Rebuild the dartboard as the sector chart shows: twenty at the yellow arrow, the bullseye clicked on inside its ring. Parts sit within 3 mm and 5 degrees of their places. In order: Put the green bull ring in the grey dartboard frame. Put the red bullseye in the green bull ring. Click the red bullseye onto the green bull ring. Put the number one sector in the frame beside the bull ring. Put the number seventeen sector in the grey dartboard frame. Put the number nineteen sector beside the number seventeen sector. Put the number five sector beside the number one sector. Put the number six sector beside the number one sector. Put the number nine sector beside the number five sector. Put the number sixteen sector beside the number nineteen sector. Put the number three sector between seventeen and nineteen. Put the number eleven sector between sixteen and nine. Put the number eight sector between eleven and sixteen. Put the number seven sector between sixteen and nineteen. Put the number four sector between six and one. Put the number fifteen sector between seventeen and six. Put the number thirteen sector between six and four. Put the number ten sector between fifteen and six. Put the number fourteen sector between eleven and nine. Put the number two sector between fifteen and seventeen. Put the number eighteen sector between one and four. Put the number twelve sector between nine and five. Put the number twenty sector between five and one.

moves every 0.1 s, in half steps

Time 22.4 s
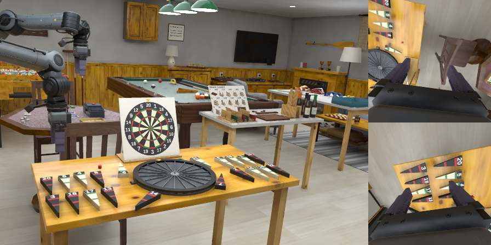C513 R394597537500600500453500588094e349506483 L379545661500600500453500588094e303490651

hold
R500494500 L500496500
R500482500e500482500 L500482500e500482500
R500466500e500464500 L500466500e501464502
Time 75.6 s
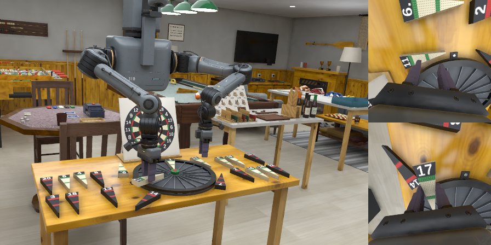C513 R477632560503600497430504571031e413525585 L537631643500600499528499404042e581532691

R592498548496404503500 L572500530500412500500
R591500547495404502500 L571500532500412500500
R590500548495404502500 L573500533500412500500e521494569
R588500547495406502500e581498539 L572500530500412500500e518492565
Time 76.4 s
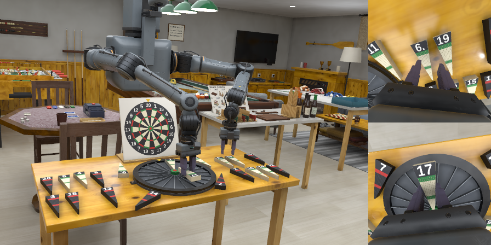C513 R516632581505600495418501443031e447526601 L568632658500600500600500508042e588532719

R543502522496454503500e535518532 L561516525500424500500
R525502513497472501500e522510518 L550518521500438500500
R511500505498486499500e509504505 L533514515500458500500
Re501504498 L521508507500476500500
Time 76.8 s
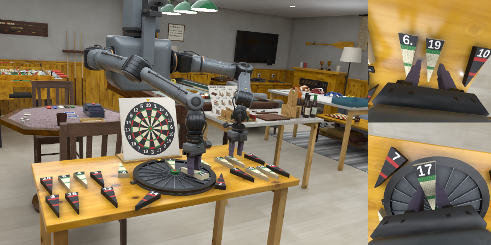C513 R521632583505600494430500428031e452529605 L578636662500600500588500547042e588533726

L509506505500490500500
hold
hold
L499498497500500500500
hold
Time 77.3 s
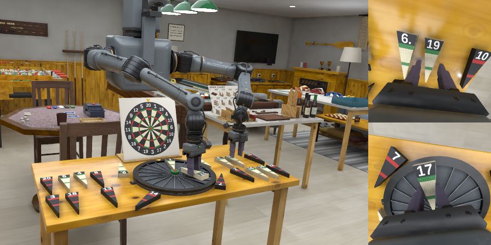C513 R520632583506600495430500428031e452529605 L579636662500600500587500550042e588533726

L500500500
R501510498
R499522497502502501500 L500504500
R497528501e506530505 L500508500
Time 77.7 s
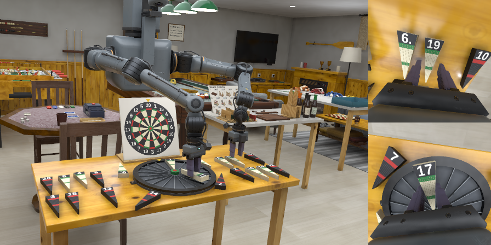C513 R520634583505600495430500429031e453531606 L579636662500600500587500550042e588533726

R495524504500500500500e496526500 L500512500
R491516509 L500514500
R489508512 L500516500
R490502511 L500518500
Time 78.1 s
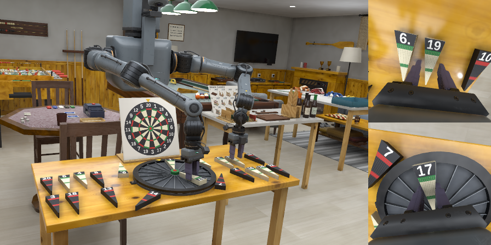C513 R519638585505600495430500429031e451535605 L579639662500600500587500550042e588534725

R492500507 L500518500
R496502503502500501500 L500516500
R500504500503500504500 L500512500
R501510498505500507500 L500508500
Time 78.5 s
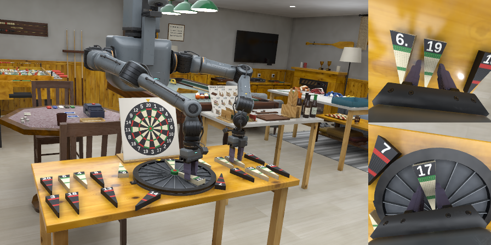C513 R518639586504600496430500429031e451535605 L579643662500600500587500550042e588536724

R501512498509500509515 L500504500498500499485
R500506500
hold
R501498498
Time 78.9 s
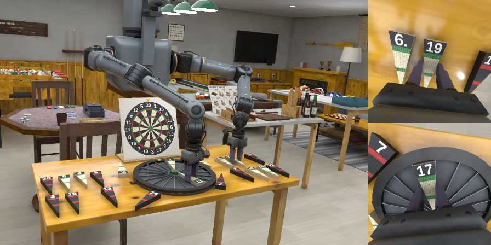C513 R518640585500600500430500429038e455538609 L579643662500600500587500550031e588536725

hold
hold
L500498500500500500496
R500492500 L500488500
